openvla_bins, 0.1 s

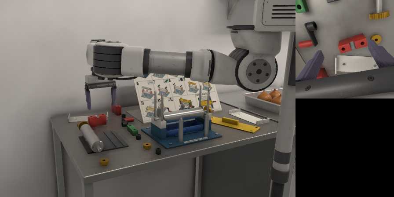R -185 24 1140, 1 97 25, -89 12 -43, 91. Base. Camera 400, 0 -97 -25

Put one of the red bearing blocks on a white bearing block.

123 130 130 127 122 127 210 128 128 128
